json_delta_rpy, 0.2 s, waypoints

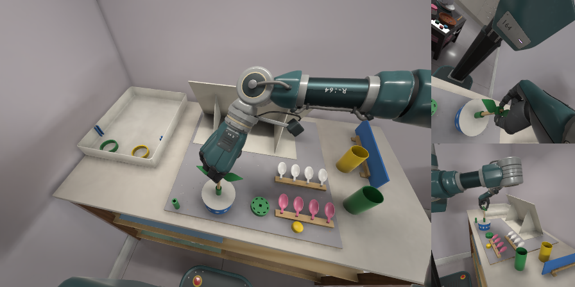R 343 51 190, 3 19 -98, -95 31 3, 10, tips 16 27 124, 16 60 126, 7 44 66, -10 42 59, -21 41 53. Base. Camera 128 13 581, 62 13 -78, 21 -98 0

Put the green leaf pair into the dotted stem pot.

{"arm": {"position": {"x": -0.5, "y": 0.9, "z": -2.5}, "rotation": {"roll": -7.6, "pitch": 2.6, "yaw": 0.3}, "grip": 0.00, "thumb": {"thumb_x": 0.6, "thumb_y": 5.2, "thumb_z": -1.1}, "index": {"index_x": 0.4, "index_y": -5.7, "index_z": -1.2}, "middle": {"middle_x": -0.1, "middle_y": 0.0, "middle_z": -0.7}, "ring": {"ring_x": -0.1, "ring_y": 0.0, "ring_z": 0.1}, "little": {"little_x": 0.3, "little_y": 0.0, "little_z": 0.0}}, "base": {"forward": -0.1, "left": 0.0, "turn_left": 0.0}}
